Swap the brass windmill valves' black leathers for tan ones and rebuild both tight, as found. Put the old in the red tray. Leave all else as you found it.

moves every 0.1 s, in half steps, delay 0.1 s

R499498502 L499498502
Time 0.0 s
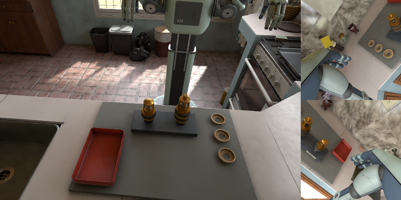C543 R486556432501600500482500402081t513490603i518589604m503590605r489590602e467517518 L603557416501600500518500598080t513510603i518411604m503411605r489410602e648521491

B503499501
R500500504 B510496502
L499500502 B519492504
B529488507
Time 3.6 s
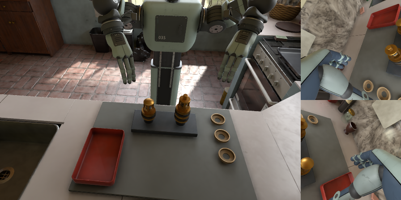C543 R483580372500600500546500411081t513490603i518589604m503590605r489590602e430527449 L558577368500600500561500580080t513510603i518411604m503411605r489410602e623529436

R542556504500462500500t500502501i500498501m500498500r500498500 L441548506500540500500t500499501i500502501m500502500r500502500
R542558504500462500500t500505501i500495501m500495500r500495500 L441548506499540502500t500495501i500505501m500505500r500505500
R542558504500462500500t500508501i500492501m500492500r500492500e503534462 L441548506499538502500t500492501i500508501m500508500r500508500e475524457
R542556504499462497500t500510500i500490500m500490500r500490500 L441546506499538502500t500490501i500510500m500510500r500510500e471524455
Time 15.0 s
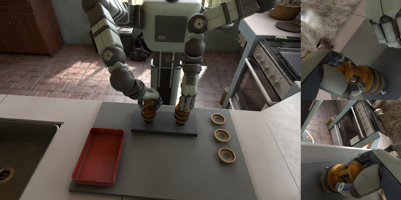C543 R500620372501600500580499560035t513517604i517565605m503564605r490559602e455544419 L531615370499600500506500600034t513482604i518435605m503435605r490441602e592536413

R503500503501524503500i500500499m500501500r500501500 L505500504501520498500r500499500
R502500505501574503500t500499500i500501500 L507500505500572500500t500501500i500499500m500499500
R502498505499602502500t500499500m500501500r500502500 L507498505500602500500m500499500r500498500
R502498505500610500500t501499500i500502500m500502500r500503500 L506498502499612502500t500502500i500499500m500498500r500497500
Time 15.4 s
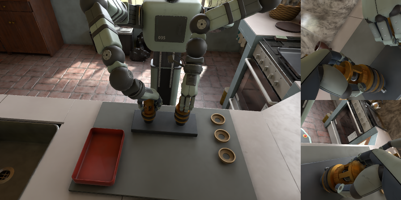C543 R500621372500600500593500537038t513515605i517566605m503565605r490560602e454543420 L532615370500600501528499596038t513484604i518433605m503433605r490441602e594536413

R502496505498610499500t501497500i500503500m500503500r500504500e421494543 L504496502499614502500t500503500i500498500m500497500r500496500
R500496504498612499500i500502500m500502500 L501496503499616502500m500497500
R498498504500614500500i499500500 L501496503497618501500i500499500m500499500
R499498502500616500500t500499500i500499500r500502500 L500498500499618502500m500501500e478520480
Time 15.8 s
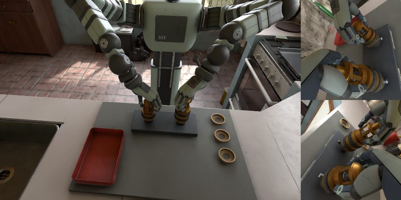C543 R500621373500600500591500459044t514512605i517569606m503567605r490563602e437541429 L533615370501600501589499545043t513486604i518430605m503430606r490437602e611543415

R500498500497614501500r500505500 L501500498499614502500t500502500i500501500r500498500
R500498500497612501500r500504500 L498500499499612502500i500502500m500502500r500495500
R502498501497610501500t499504500i501497500m500497500r500497500 L497498501500610500500t499497500i500503500m501503500r500502500
R502498501500610500500t499505500i500495500m500495500 L496498505502610501500t499495500i500505500m501505500
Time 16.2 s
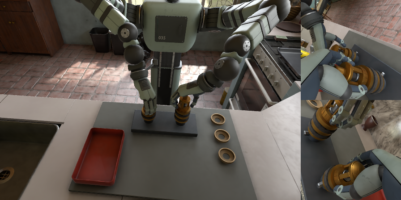C543 R500621373500600500533500405044t514511605i517568605m503567605r490567602e442534431 L533615369500600500594500466043t513488604i518431605m503432606r490434602e602545411

R502498501498594499500t499505500i500495500m500495500e610486470 L496498505502594501500i500505500m500506500
R502498501497554501500t500501500i500499500m500499500r500496500 L498498504500554500500t500501500i500505500m500505500
Rt500506499i500497499m500499499 Lt500497500i500501500m500501500r500503500
R498498504500504500500t501513498i500494499m500497499 L500498506t500490499i499504500m500502499r500502500
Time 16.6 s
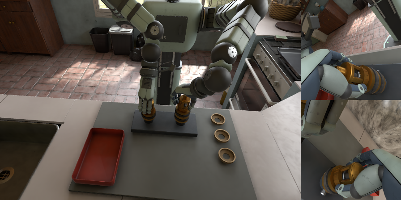C543 R500621372500600499481499402038t512514605i518565606m503564606r490561602e461530426 L532615369500600500563500423037t513486604i518435605m503436606r490438602e582543408

Rt502517496i499491498m500495498 Lt501483497i499507499m500503499
Rt501515497
R499498502500484500500t501516496i499489498m501493498r500498500 L500498506500484500500t501483496i500508498m501504498
R498498504500442500500m501493499 L499498508500444500500
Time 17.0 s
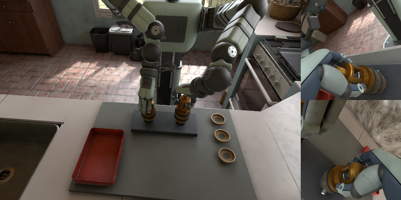C543 R500621373500600500481500402035t513517604i518564605m503564605r490560602e462530426 L532615369500600500564500423035t512484604i517436605m503436605r490440602e582543408

R498496504500408500500 L499498508500408500500
R498496504500392500500m500494499 L499496508500392500500t503484497i500507499m500504499e618522519
R500496504500390500500 L499494508500388500500e603524523
R501496503501386498500 L499494508500386500500t505484497e581516525
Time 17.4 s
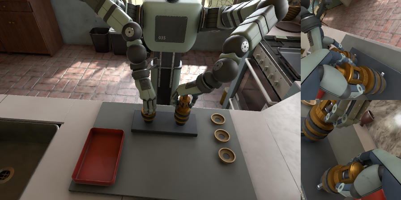C543 R500621373500600500543500410034t513517604i518564605m503563605r490558602e444533430 L532615370500600500597500476035t510484604i518437605m504436605r490440602e600544410

R501496503501384498500 L498494510500384500500e554504522
R501496503499384497500 L498496510499384502500
R502496501499384497500 L498496510499384502500
R502496501500386500500 L496496509500386500500t507485497m500506499
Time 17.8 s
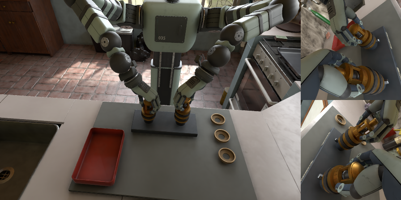C543 R500620373500600500595500470034t514516604i517563605m503563605r490558602e437540430 L532615370500600500583500555035t510483604i518436605m503434605r490440602e612545415

R502496501500388500500 L495496507500388500500
R502498501500390500500t498518496i500491499m501496499 L495498507500388500500t507487497i499511498m500508498e385460485
R502498501500394500500t498514497i500493499 L495498507497394501500t505490498i499509499m500507499e370466489
R504496502500428500500t499505500i500497500m500499500 L495498507497428501500t501497500i500504500m500503500e401478498
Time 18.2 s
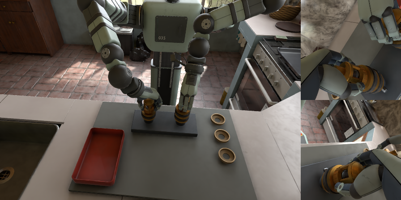C543 R500620372500600500588499547034t515516604i518564605m503563605r490558602e451543421 L531615370500600501519499598035t512481604i518434605m503434605r490440602e596537413

R504498502500474500500t500499500i499500500m499500500 L497498507498472499500t499501500i501500500m501500500
R503498503499534502500r500501500 L499498508500532500500m501499500r500499500
R503498503499580502500t499499500i499500500m500501500r500502500 L501498507500580500500t499501500i500500499r500498500
R503498503499604502500t500499500i500500499 L505498504500606500500t499502500i499500500m500500499r500498500
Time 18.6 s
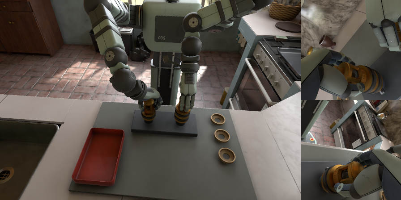C543 R500620372500600500586500551038t515514604i517565605m502564605r490559602e457544419 L531615371500600500515500599037t511482604i519433605m503431606r490439602e588534414

R502498505500610500500t500497500i500502500m500503500r500503500e411494543 L506498502500610500500t499504500i500497500m500498500r500497500
R500498506500612500500t501497500i500503500r500503500 L504498502499612502500t500503500m500498500r500497500
R498498506500614500500i500502500 L504498502499614502500e548544498
R498498504498614499500t500499500m500501500r500503500 L505498498499616502500t501504500i500501500m500501500r500496500
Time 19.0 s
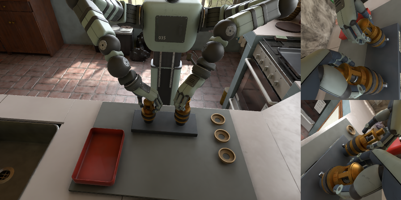C543 R500620373500600501597500474043t515511605i517567605m502566605r490562602e439541428 L532615371500600500580500560042t511485604i518430605m503429606r489436602e609541416

R500498500498614499500t499500500m501501500r500505500 L503498497499616502500i499502500m500502500
R500500500499614502500t498500500r500505500 L503500497500616500500t501503500m500503500
R500502500499612502500t498501500m501499500r500501500e567468480 L503500499500612500500t501500500i499500500m500501500r500501500
R500500500497610501500t499505500i500496500m500496500r500496500 L502502501500610500500t501495500i500503500m500503500r500505500
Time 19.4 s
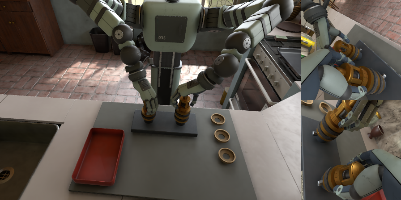C543 R500620373500600501547501412044t514511605i517567605m503567605r490567602e439536431 L532615370500600500598500481044t512488604i518432605m503431606r489432602e606544412

R499500502498610499500t499506500i500495500m500495500 L502502501500610500500i500505500m500505500
R499498502497588501500m500495500 L501500503500586500500m500505500r500504500
R499498502497546501500t500501500i500499500m500500499r500497500 L501496503500546500500i500502500m500505500
R501498503500516500500t501508499i500497500m500499499 L500498504t501495499i500503499m501501499r500502500
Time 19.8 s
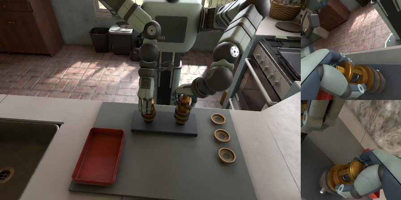C543 R500621373500600500482500402037t512514605i518565605m503563606r490563603e459531426 L533615369500600500565500424037t512485604i518434605m503435606r490437602e584543408

Rt502515497i500493499m500498499 Lt501488498i500507499m501503499
R501500503500478500500t503517496i500491498m500496499 L502498505500476500500t501486498i500508499
R501498503500434500500t503517496i499489498m500494499r500499500 L502498505500434500500m500503499
R501498503500402500500t502512498i499492499m500495500r500497500e400510528 L501496507500402500500t502484497i500508499m500504499
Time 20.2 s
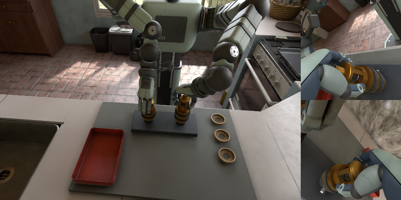C543 R500621373500600500491500400034t513517604i518564605m503563605r490561602e459531426 L533615369500600500571500430035t511483604i518436605m503435605r490439602e583543408

R501496503500392500500t501511498 L501496509500392500500t503485497e618522519
R503496503500388500500i500492499m501496499 L501496509500388500500t504483496i499511498m500507498r500503500
R503498503501386498500 L501494507502386501500
R503496503501384498500t500512498i500491499 L500494506500384500500
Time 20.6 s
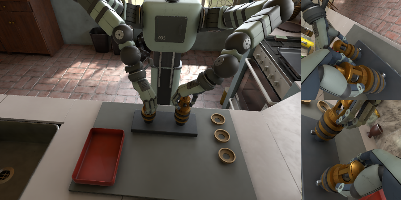C543 R500621372500600500563500422035t513516604i517565605m503562605r490558602e440534432 L533615370501600500600499500034t511482604i518436605m503435605r490440602e606545412

R503496503500382500500t501514497i500490499 L499496508499382502500
R505496504498382499500t501516497m500495499 L499496508499384502500
R503498503500386500500t501517496i500489498 L500496506499386502500e445468492
R502498505500388500500i500490498 L498496506498388499500
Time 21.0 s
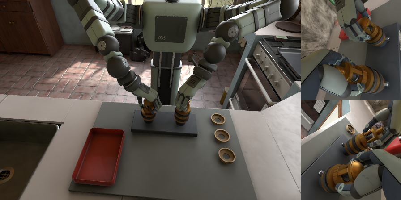C543 R500620372500600500600500494034t513516604i517564605m503562605r490558602e440540428 L532615370500600501568499573034t512482604i518435605m503435605r490442602e610543415

R502498505500390500500t500515497i500491498 L498496506498388499500
R500498504500400500500t500511498i500493499m500497499 L498496506498398499500t502489498i500509499m501505499e373470488
R500498504502438501500t500503500i500498500m500499500 L498496506498434499500t500497500i500503500m500502500
R500498504502486501500t500499500i500500501m500501500 L500496506500484500500t499500500i500499500m500499500
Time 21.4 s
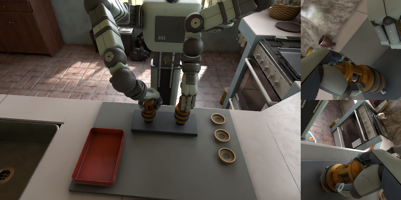C543 R500620372501600500578500563035t513516604i517565605m503562605r490558602e457544419 L531615370500600500502500600034t512482604i518434605m503434605r490442602e589535413

R500498504500544500500i500501500r500501500 L502498505500542500500t500501500r500499500
R500498506499588502500t500499500m500501500r500502500 L504498506500586500500t500501500r500498500
R500496506499608502500t501499500i500501500m500501500 L505498504500606500500t500502500i499500500m500499500
R500496504500610500500t501497500i500503500m500503500r500504500e416488545 L503496503499612502500t500503500i500498500m500498500r500496500e605552509
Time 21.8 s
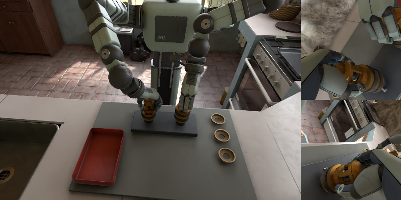C543 R500620372500600500595500530039t513514605i518566606m503564605r490559602e452542421 L532615370500600501536499593038t512483604i518432605m503432605r490441602e596536414

R500498504498612499500t500496500m500504500r500504500 L503496503499614502500m500498500r500497500
R498500504498614499500i500501500m500503500 L502498501499616502500
R498498504498614499500r500503500 L503500499499616502500
R499498502500614500500t500500499r500505500 L503500497499616502500t501503500i500501500m501501500r500497500
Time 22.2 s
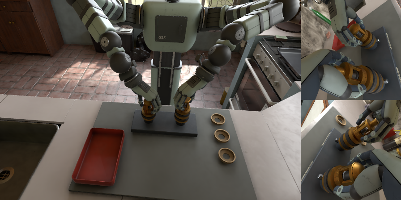C543 R500620373500600500587500451045t513510605i518568606m503567605r490563603e437539430 L532614370500600500593500538043t512486604i518430605m502430605r490438602e612544415

R500498500500614500500t500501500r500505500e541470495 L502500496500614500500i500502500m501502500r500494500
R500500500497612501500t500502500i500499500m501499500r500498500 L501500498500612500500t501499500i500501500m501501500r500501500
R500500500497610501500t500505500i500496499m501495500r500495500 L500502500500610500500t500495500i500504500m500504500
R502498501497608501500t500505500i500495500 L499500502499608502500t500495500i500505500m500505500
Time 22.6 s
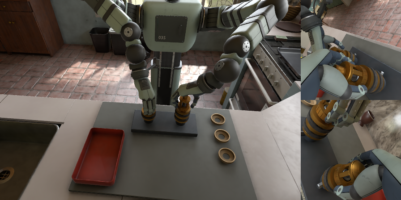C543 R500621373500600500525500403043t513511604i518568606m503567605r490565603e444532431 L533615369500600500591500459043t513487604i518431605m503431606r489435603e600544410

R502498501497580501500t500505500i500499500m500495500 L499498502500580500500i500505500m500505500
R501498503500538500500t500502500i500499500m500500499r500498500 L500498504500538500500t500499500i500501500m500501500r500502500
Rt500508499i500496499m500499499 Lt500493499i500504499m500502499
Rt501514498i500492499m500498499 Lt501487498i500507499m500503499
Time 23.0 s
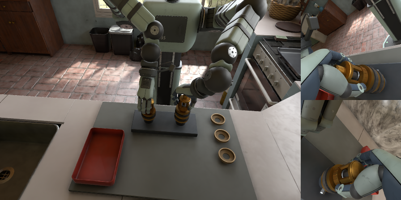C543 R500621373500600500480500402037t513515604i518565605m504563605r490561603e463529427 L532615369499600500563500422037t513484604i518434606m503434606r490438602e581543407

R503500503499470502500t501512498i500493499 L503498503501468498500t501488498i500506499
R501498503500428500500i500492499m500496500r500498500 L502498505501426498500t501488497i500507499m500504499r500501500
R501498503500398500500t502512498r500497500e394516525 L501496507500398500500t502489498e618518512
R501498503501390498500t502511498 L501496509500390500500t503487497i499508499m501506499
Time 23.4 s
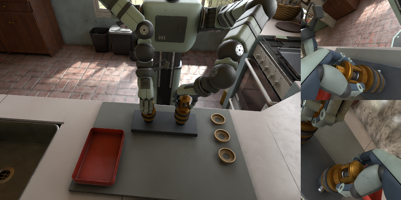C543 R500621373500600500512500401034t513517604i518564605m503563605r490560603e455529429 L533615369500600500585500447035t511482604i518435605m503434605r490440602e589543408

R503496503500388500500 L501494507500388500500t503484497i499509499
R503496503500386500500t501511498 L500494506500386500500t504483496
R503496503500384500500 L500494506497384501500i499510499m500506499e544502520
R503496503501382498500t501513498i499491499m500496499 L500496506497384501500
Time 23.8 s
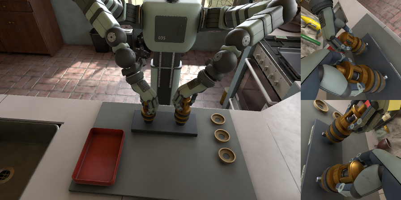C543 R500620372500600500580500440034t513517604i518564605m503563605r490558603e439535432 L533615370501600501597499525034t512482604i518434605m504435605r490440602e610546413

R503498503501384498500t502515497i499490499m500495499 L500496506499386502500t503484496
R502498505500386500500t502516496i500490498 L498496506500388500500e436464488
R502498505500388500500t502513497i500492498m501496499 L496498505500388500500
R503498503500390500500t501511498i500493499m501497499 L497498503500388500500
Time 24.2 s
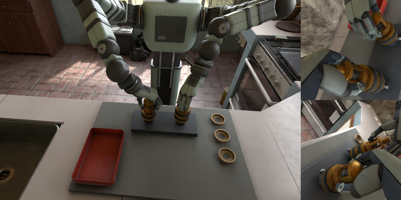C543 R500620372500600500598500518034t513517604i517564605m503562605r490558603e445540425 L532615370500600501548500587034t513481604i518434606m503434606r490440602e607542414

R500498504500406500500t500507499i500496500m500498500 L497498503498404499500t501491498i500507499m500504499
R500498504500446500500t499501500i500499500m499500500 L498498504499444497500t500498500i500501500m500501500
R500500504502482501500t499500500i499500500m499500500r500501500 Lt500501500i500499500m500499500r500499500
Rt499499500i500501500m500501500 Lm500499500
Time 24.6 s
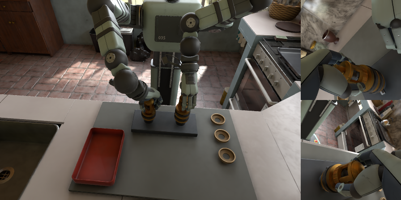C543 R500620372501600500575500566036t513516605i517565606m503563605r490558603e460544418 L532615370500600500496500600036t512482604i518434606m503434606r490440602e586535412

Rr500502500 L501498503i500499500m500499500r500498500
Rt500499500i500501500m500502500r500502500 Lt500501500i500499500m500499500r500498500
Rt500496500i500504500m500504500r500505500 Lt500503500i500497500m500497500r500496500
Rm500504500 Lt500503500
Ri500502500r500504500 Lt500503500r500497500
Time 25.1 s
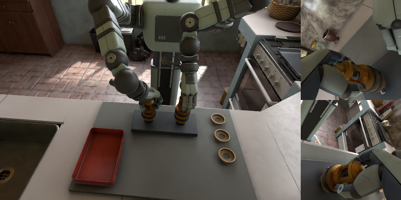C543 R500620372500600501575500566040t513513605i517567606m503565605r490561603e460545417 L532615370500600500496500600039t513484604i518431606m503432606r490437602e585535412

R501498503500502500500i500499500r500505500 L499498502500502500500t500504500i500501500m500501500r500496500
R500498504500536500500r500505500 L501498503500534500500
R500498504500578500500m501500500 L503498503500578500500i500503500
R500496506500602500500 L507498505499604502500
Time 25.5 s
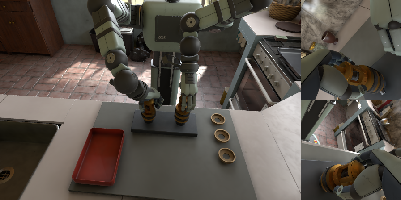C543 R500620372500600501581499559045t513511605i517568606m503568605r490567603e458544418 L531615370500600500505500600044t512488604i518430606m503431606r489433602e588535413

R502494505499608502500i501500500e418480546 L507498505499610502500
R500496504497610501500 L506498502499612502500
R498498504498614499500t500501500 L502498501500616500500
R497500503498616499500 L502498501500616500500m501501499
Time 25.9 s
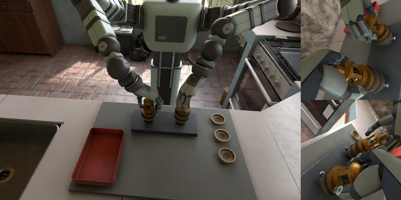C543 R500620373500600500599500487045t513510605i518568606m504568605r490568603e441539428 L533614370500600500572500569045t512489604i518431606m503431606r489432602e610543415

R499498502498614499500 L502500501499616502500
R500498500500614500500 L503500499501614503500
R502498501500612500500 L503500499502612501500
R500500500497610501500t500503500i500496500m500496500r500496500 L501500498500610500500t500497500i500503500m500503500r500504500
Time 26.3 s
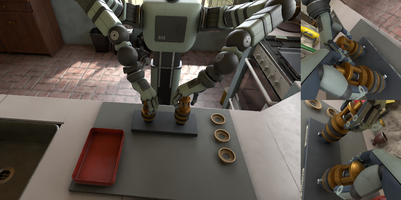C543 R500620373500600501557500418044t513511605i518568606m504568605r490568603e441533432 L533615370500600500600500493044t512489604i518432606m504432605r489432602e607545412

R500500500497610501500t500505500i499500500m500495500r500495500 L498502499499610502500t500495500i500505500m500500501r500505500
R500498500497590501500m500495500r500495500e606490475 L499500502500590500500i499500500r500505500
R502498501499550502500t500501500i500499500m500499500r500495500 L501498503500550500500t500499500i500501500m499500500r500504500
R501500503500518500500t500506499i500494499m500499499r500496500 L500498504500516500500t500497499i500503499m500502499
